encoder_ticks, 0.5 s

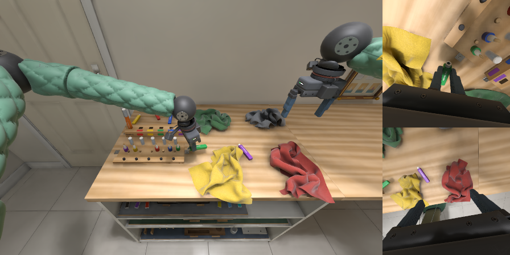R joints 103 78 -83 130 -75 103 -126, 536 -400 260, 0 0 -100, 0 -100 0, 110. L joints 102 32 -107 127 87 -66 27, 568 -24 69, 6 -16 -99, 93 38 0, 19. Torso joints 562. Base. Camera 146 -6 531, 77 -2 -64, -3 -100 0
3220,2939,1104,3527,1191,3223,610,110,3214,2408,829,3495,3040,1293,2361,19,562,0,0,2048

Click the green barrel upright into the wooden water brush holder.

3220,2939,1104,3528,1190,3222,609,110,3259,2388,821,3442,3153,1175,2089,0,563,0,0,2048
